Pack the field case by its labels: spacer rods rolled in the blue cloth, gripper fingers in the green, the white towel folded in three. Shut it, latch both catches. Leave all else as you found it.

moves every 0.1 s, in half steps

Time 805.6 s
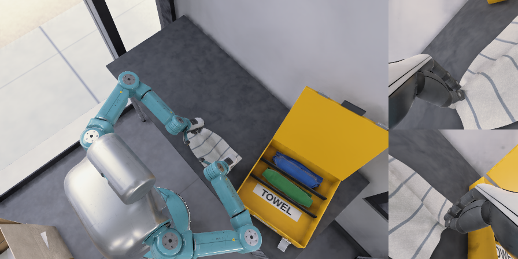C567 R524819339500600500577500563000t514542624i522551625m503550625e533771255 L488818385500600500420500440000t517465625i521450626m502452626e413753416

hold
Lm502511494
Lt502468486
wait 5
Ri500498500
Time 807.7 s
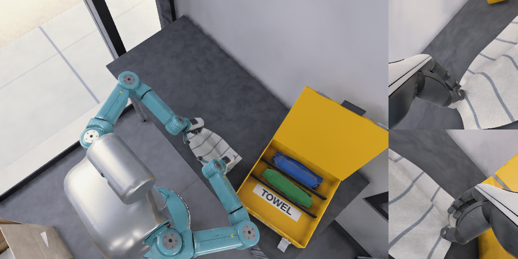C567 R522824342499600499577501564033t514523624i522571626m504570625e532773258 L488818385500600500420500440000t517464625i521449626m503452626e413753416

R500508500
hold
hold
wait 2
R500506500
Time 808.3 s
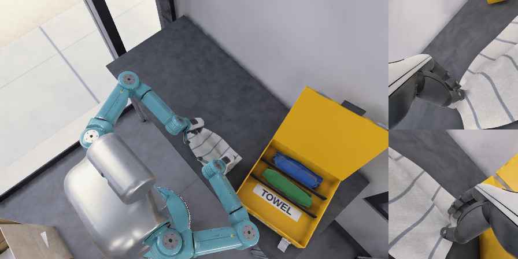C567 R522825342499600500577501564032t515524624i521570626m504570625e532774258 L488818385500600500420500440000t517464625i521449626m503452626e413753416

R500510500
R500512500
R500512502502500498500
R500512502
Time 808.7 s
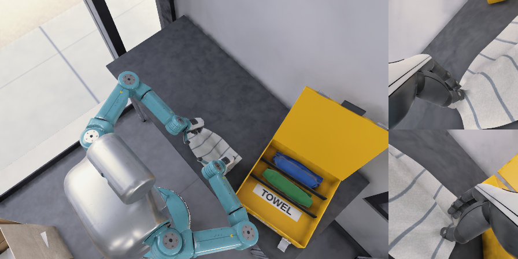C567 R522827342500600500577500564032t515524624i521570626m504570625e531775258 L488818385500600500420500440000t517464625i521449626m503452626e413753416

R500512500
R502508498500502500500
hold
R500500500
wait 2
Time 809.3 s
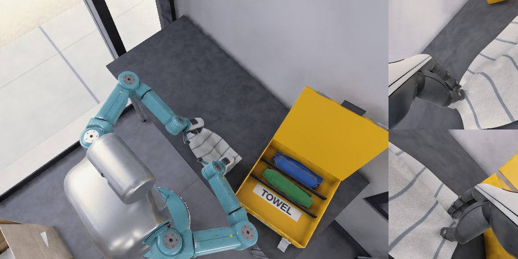C567 R522829342500600500577500563032t515524624i521570626m504570625e531776258 L488818385500600500420500440000t517464625i521449626m503452626e413753416

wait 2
R500504500
R500506500
R500506500
R500506500
